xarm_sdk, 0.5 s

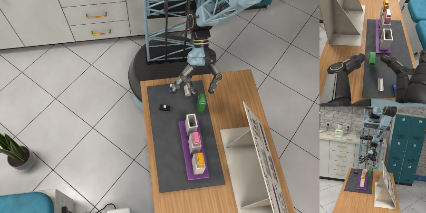R 551 49 157, 74 0 -68, 0 -100 0, 42, tips 0 -33 175, 30 124 157, 0 32 178, -30 123 158. Camera 1148 -178 1229, -45 3 -89, 9 100 -1
arm.set_servo_cartesian([550.8, 49.4, 156.6, -179.9, -47.5, 0.2])
arm.set_gripper_position(236)
arm.move_thumb(0.0, -33.5, 175.4)
arm.move_index(30.3, 124.4, 156.8)
arm.move_middle(0.0, 32.0, 177.9)
arm.move_ring(-30.3, 123.4, 158.2)

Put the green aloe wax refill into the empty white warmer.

arm.set_servo_cartesian([558.2, 50.1, 131.2, -179.9, -47.5, -0.3])
arm.move_thumb(0.0, -34.0, 175.3)
arm.move_index(30.3, 124.0, 157.2)
arm.move_middle(0.0, 32.2, 177.9)
arm.move_ring(-30.3, 125.2, 156.6)
